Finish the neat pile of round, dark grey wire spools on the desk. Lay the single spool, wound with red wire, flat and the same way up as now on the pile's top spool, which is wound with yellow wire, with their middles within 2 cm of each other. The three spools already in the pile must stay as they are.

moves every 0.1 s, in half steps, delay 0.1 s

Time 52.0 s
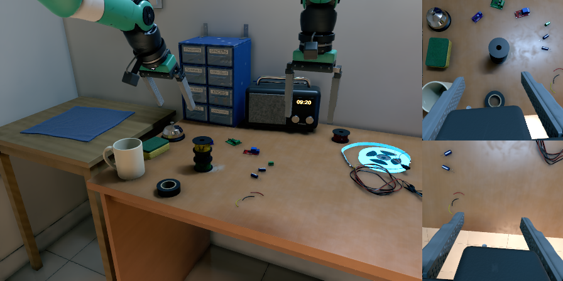C525 R551571428500600500589500455080e540467386 L476570454522588543589500455080e438489378

hold
B501498503
B503495511
B507489521
B511483532
B514478543
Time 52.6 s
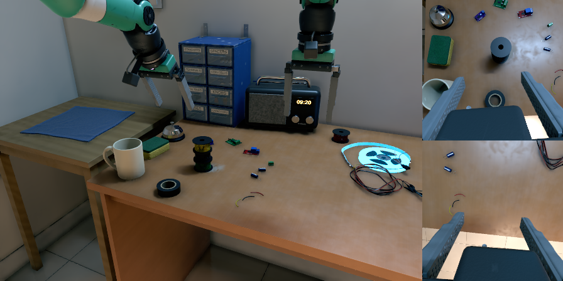C525 R551571432500600500591500459080e542467388 L475570454520588544591500459080e439489377

B517474552
B521470560
B523466567
B525464573
B527462577
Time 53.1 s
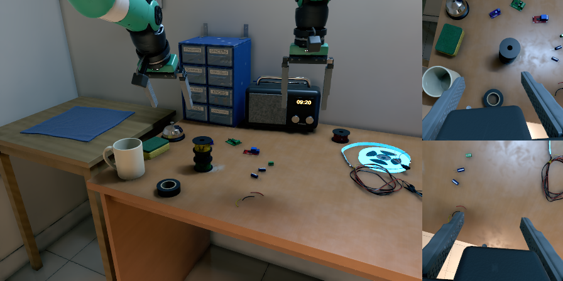C525 R552571448500600500598500479080e551467403 L473570453510588547598500479080e453489371

B528461580
B528460581
B528460580
B528461579
B527463576
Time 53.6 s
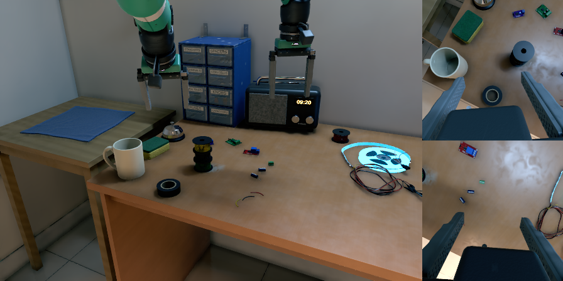C525 R548571470500600500600500509080e560467426 L470570452496588548600500509080e475489368

B525465571
B522468564
B519472557
B516476548
B513480539
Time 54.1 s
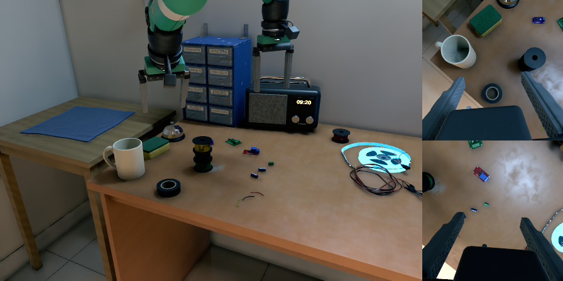C525 R539571487500600500594500533080e561467448 L468570450484588546595500533080e494489370

B509485529
B504493518
hold
hold
hold
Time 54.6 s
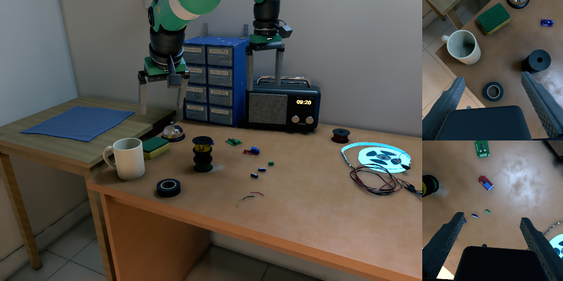C525 R535571491500600500592500540080e560467456 L467570449481588544592500540080e501489372

hold
hold
R520508519504506503500e522514494 L482494500500494500500
R543514539510512506500e544532490 L462490498503488501500
R575520559516518510500e571550477 L438482496503480501500
R596520567521522512500e584552471 L422478491503476501500
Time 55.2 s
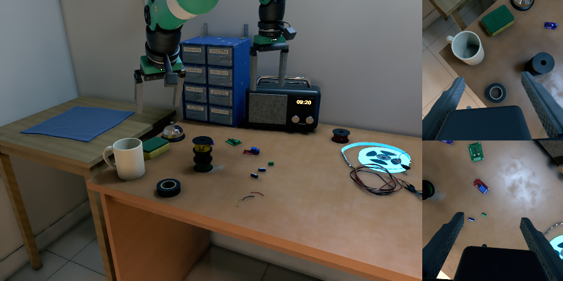C525 R539572495498600503593501536080e563469455 L463569449479587544590500543080e500489372

R614518567526526512500 L413474484504472503500
R625512562529528510500 L408474480504472503500
R633504551530528508500 L406474474502472504500
R638496543531528505500 L404472471502470504500
R641486530532528502500 L406472465502470504500
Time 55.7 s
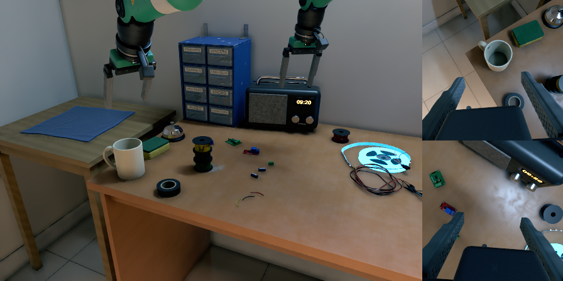C525 R564575507492597522598504518080e581480447 L445564446470586541580499560080e498489375

R643480516531530501500 L409472457502470504500
R641470503530530499500 L409472453503470505500
R636464492529528495500 L412472451503472505500
R619462485526526494500 L425476454502474504500
R598466482521522492500 L441480460501480502500
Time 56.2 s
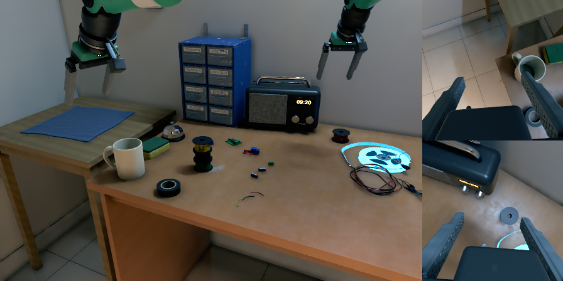C525 R593569509498590544600503498080e592487429 L426558437460584536566499575080e495489377

R562478486515514495500 L463486473499486503500
R532488493
L494498496
hold
hold
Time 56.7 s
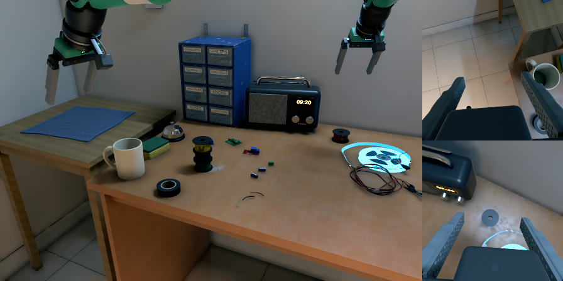C525 R603566507504586551600501491080e593488420 L419555432456584532560500580080e493489377

hold
R500504500 L500502500
R500510500e500510500 L500510500e500510500
R500522500e500524500 L500522500e500524500
R500536500e500540500 L500538500e500540500
R500550500e500548500 L500550500e500548500
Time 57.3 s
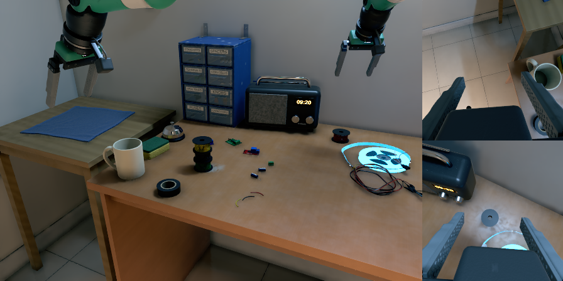C525 R603568507504586551600500491080e593490420 L419558432456584532560500580080e493490377

R500562500e500552504 L500562500e498552501
R500564500e500552504 L500562500e498552501
R500560500e499552503 L500558500e500552500
R500554500e500552500 L500552500e500552500
R500552500e500552500 L500552500e500552500
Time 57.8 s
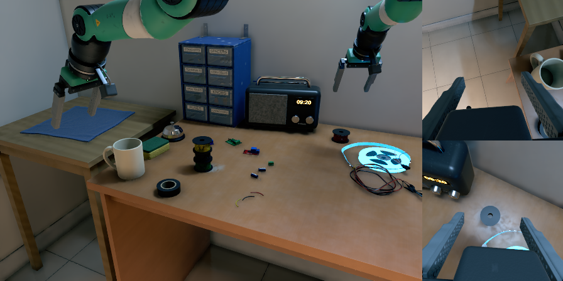C525 R603581507504586551600500491080e593500421 L419570432456584532560500580080e493500378

R500552500e500552500 L500554500e500552500
R500550500e500552500 L500552500e500552500
R500552500e500552500 L500552500e500552500
R500552500e500552500 L500552500e500552500
R500552500e500552500 L500550500e502552499
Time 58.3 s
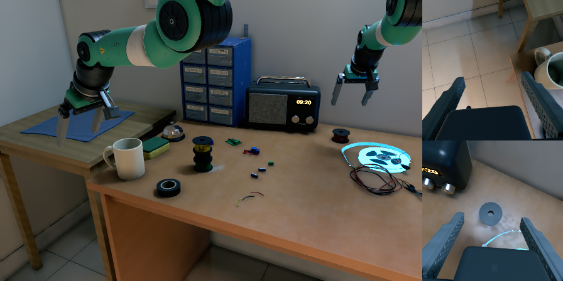C525 R603592507504586551600500491080e593511421 L419581433456584532560500580080e493511378

R500550500e500552500 L500550500e502552499
R500552500e500552500 L500552500e500552500
R500550500e500552500 L500552500e500552500
R500552500e500552500 L500552500e500552500
R500550500e500552500 L500550500e500552500
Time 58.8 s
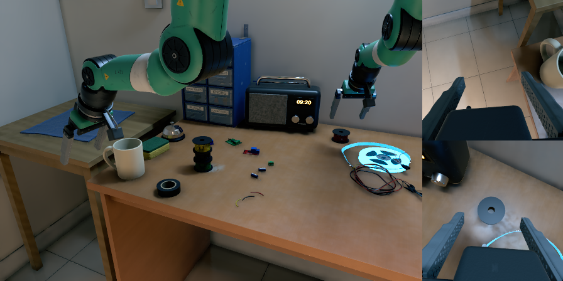C525 R603603507504586551600500491080e593522421 L419592432456584532560500580080e493523378

R500550500e500552500 L500550500e500552500
R500546500e499552498 L500546500e502552499
R500536500e499550494 L500536500e504550498
R500522500e500534496 L500522500e504534498
hold
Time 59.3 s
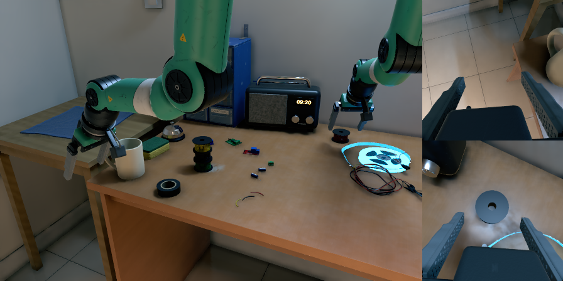C525 R603612507505586551600500491080e593533421 L419602433456584532560500580080e493534377

hold
hold
R500516518
R501532535499500498500
R502542546
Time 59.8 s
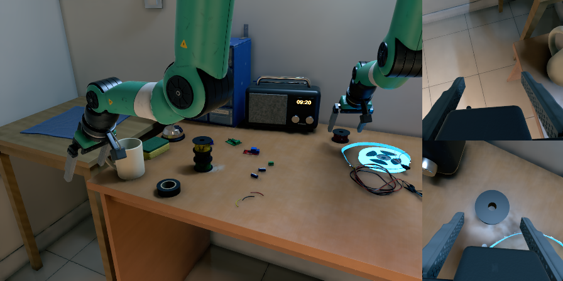C525 R603614508505586551600500491080e593535421 L419602432456584532560500580080e493536377

R503544543
R502540532
R502534523
R501520515
hold
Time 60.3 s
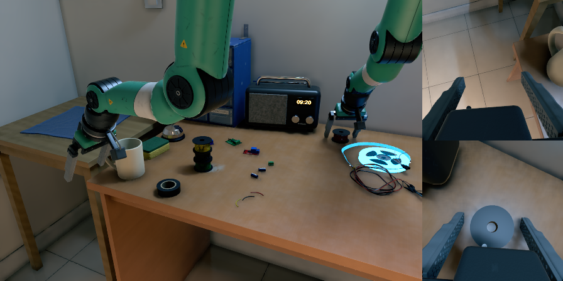C525 R604622516505586550600500491080e595532436 L419602433456584532560500580080e493536377

hold
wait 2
R500500500500500500460
R500500500500500500460
R500500500500500500460
R500500500500500500460
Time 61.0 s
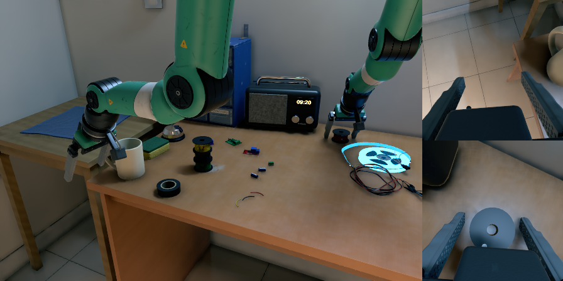C525 R604623517505586550600500491070e595531438 L419603432456584532560500580080e493536377

R500500500500500500460
R500500500500500500490
R499488498500500500490
R494464496501498502490
R473442491501494502500
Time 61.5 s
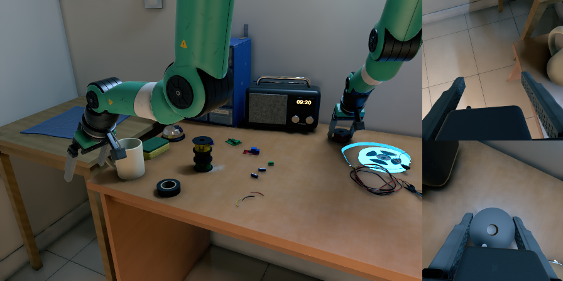C525 R604622517505586550600500491055e595531438 L419603433456584532560500580080e493536377

R441430479501484502500
R411434467500476500500
R386444457503468501500
R376456453503464501500
R368462452505462502500
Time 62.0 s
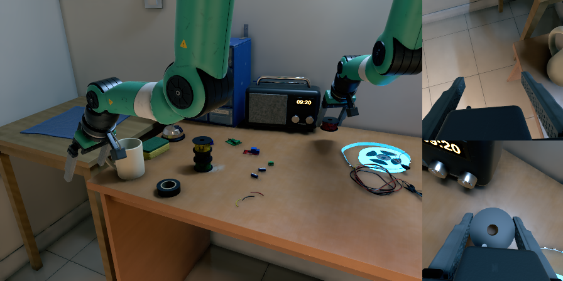C525 R589609511498586551600500505055e592535424 L419603432456584532560500580080e493536377

R366466451505460502500
R366470451508458503500
R365472449509456505500
R365472449509456505500
R363472450507456505500
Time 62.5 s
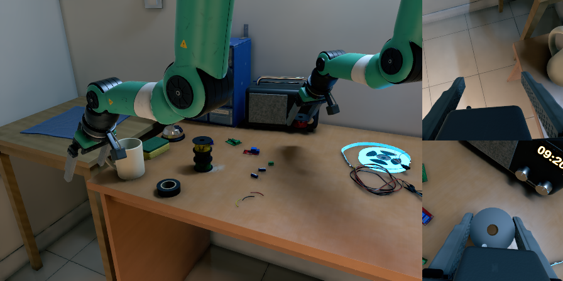C525 R561602501482583553594499533055e591536413 L419603432456584532560500580080e493536377

R362474449507456505500
R362474449504458505500
R364474448504458505500
R364474448504460505500
R364476448503460505500
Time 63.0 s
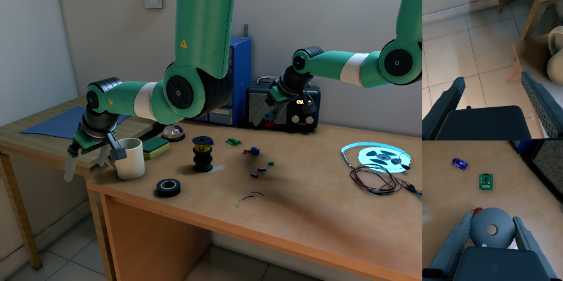C525 R532596490465580548580499560055e591536413 L419603432456584532560500580080e493536377

R363480446502462504500
R363488446501464502500
R368494446500466500500
R376498449498470501500
R392498454497474499500
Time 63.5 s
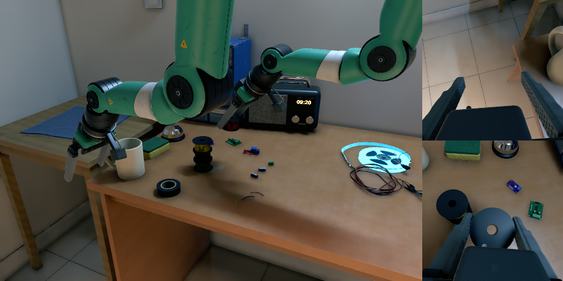C525 R505593479453579539562499578055e583535419 L419603432456584532560500580080e493536377

R411500463497480499500
R437500475499486498500
R464500486500492500500
R486498494
hold
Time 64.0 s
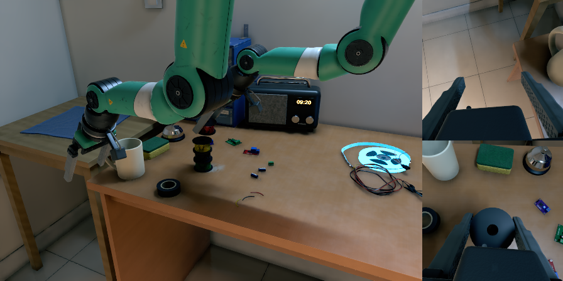C525 R489593473449580532553500585055e573533423 L419603432456584532560500580080e493536377

hold
hold
R495508503496500497500
R488514503494500492500
R487516504493500490500
R487514502494500487500
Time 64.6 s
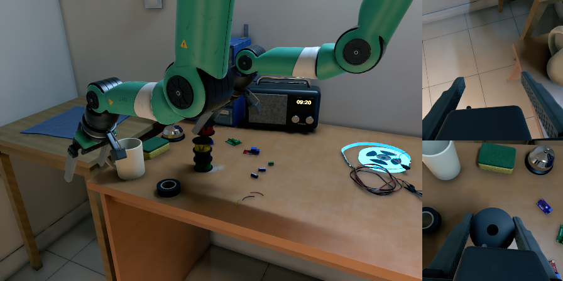C525 R489594473450581531553500585055e571532424 L419603432456584532560500580080e493536377

R492516502495500489500
R494516501495500489500
R496518500
R497520499
R500518500
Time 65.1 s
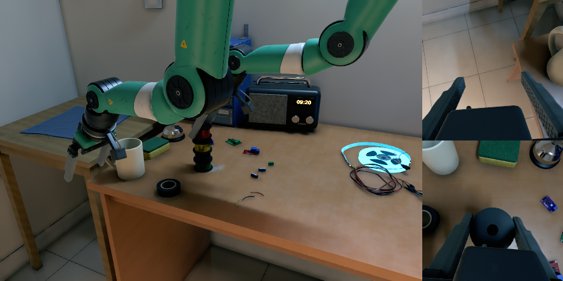C525 R487598474456586527553500585055e564529428 L419603433456584532560500580080e493536377

R500514500
hold
R500504500
hold
hold
R500502500500500500525
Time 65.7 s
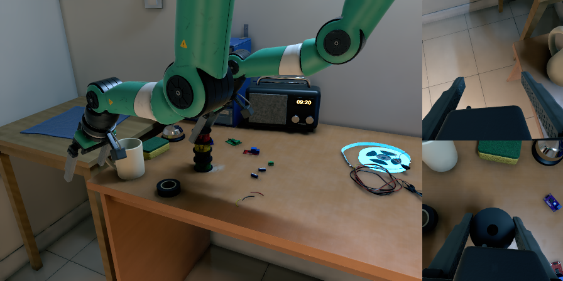C525 R487601474457586527553500585055e563529428 L419603433456584532560500580080e493536377

hold
hold
hold
R502498499
R514490491503500505500
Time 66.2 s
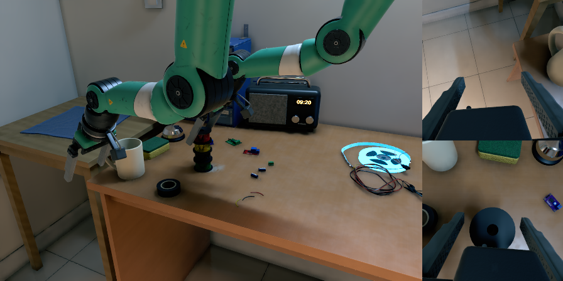C525 R487601474457586527553500585080e563529428 L419603432456584532560500580080e493536377

R529478482505500511500
R553470468507500514500
R570466457510500515500
R583466451509500514500
R584470449508500512500
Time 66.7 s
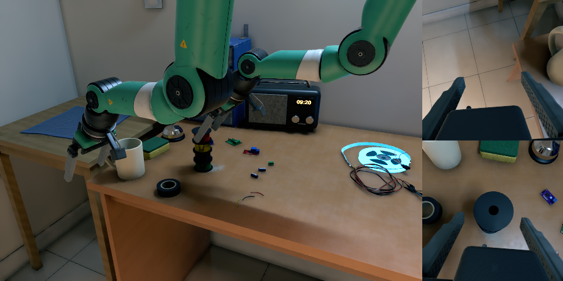C525 R494596469451582530553500585080e576534421 L419603433456584532560500580080e493536377

R575476453
R560482463503500505500
R538490477
hold
hold
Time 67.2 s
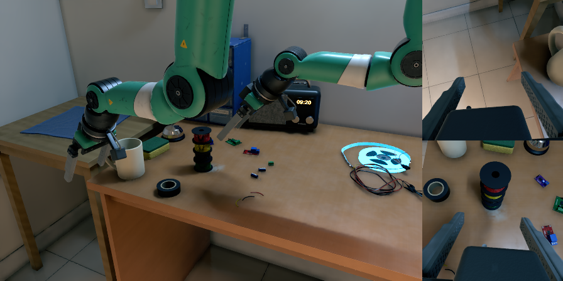C525 R508591460447578533553500585080e594536411 L419603432456584532560500580080e493536377

hold
hold
hold
hold
hold
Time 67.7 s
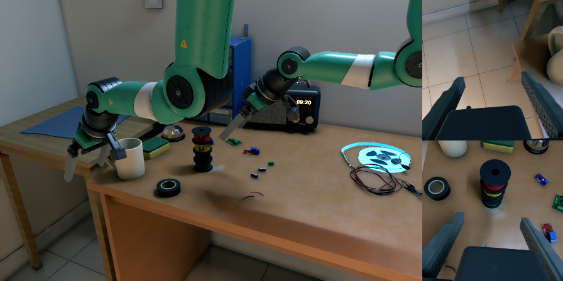C525 R509591460446578533553500585080e595536410 L419603432456584532560500580080e493536377

hold
hold
hold
hold
hold
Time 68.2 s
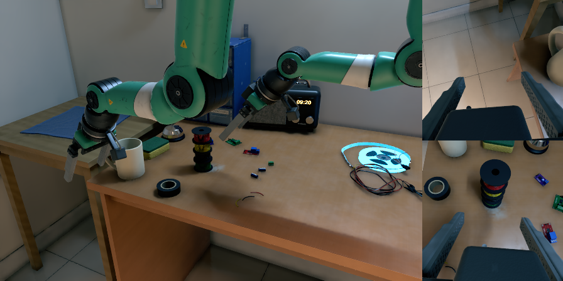C525 R509591460446578533553500585080e595536410 L419603432456584532560500580080e493536377

done
